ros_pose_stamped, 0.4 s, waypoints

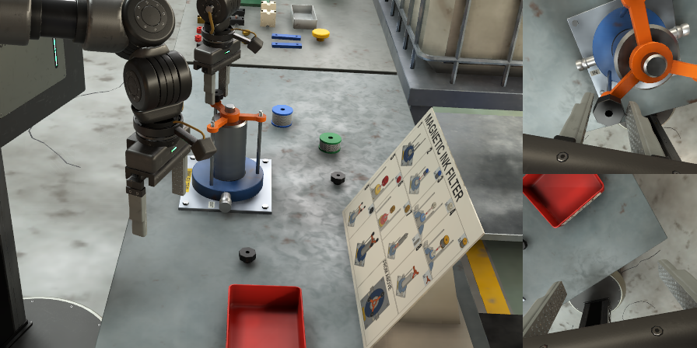R 564 -267 283, 0 0 -100, 0 -100 0, 110. L 401 274 197, 0 0 -100, -16 -99 0, 39. Base. Camera 1045 -1108 947, -30 79 -53, 92 39 5
right_pose: {position: {x: 0.5638, y: -0.2666, z: 0.2827}, orientation: {x: -1.000, y: 0.000, z: 0.001, w: 0.000}}
right_gripper: {position: 0.1100}
left_pose: {position: {x: 0.4008, y: 0.2742, z: 0.1973}, orientation: {x: -0.997, y: 0.081, z: 0.001, w: 0.001}}
left_gripper: {position: 0.0393}
base: {forward: 0.0000, left: 0.0000, turn_left: 0.000}

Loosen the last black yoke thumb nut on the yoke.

right_pose: {position: {x: 0.5634, y: -0.2665, z: 0.2830}, orientation: {x: -1.000, y: 0.000, z: 0.000, w: 0.000}}
left_pose: {position: {x: 0.4002, y: 0.2745, z: 0.1981}, orientation: {x: -0.906, y: 0.422, z: 0.001, w: 0.000}}
base: {forward: 0.0001, left: 0.0000, turn_left: -0.001}
